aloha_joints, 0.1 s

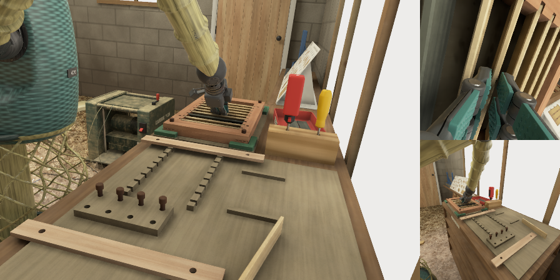R joints 125 26 38 115 -9 -9 22, 693 56 51, 16 69 -71, 15 69 71, 11. Torso joints 523. Base. Camera 693 -976 344, -3 93 -36, 100 6 7
[2.185, 0.449, 0.666, 2.006, -0.158, -0.148, 0.384, 0.09, 0.523, 0.000, 0.000, 0.000]

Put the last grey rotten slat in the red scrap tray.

[2.221, 0.479, 0.654, 2.025, -0.159, -0.172, 0.382, 0.10, 0.523, 0.000, 0.000, 0.000]
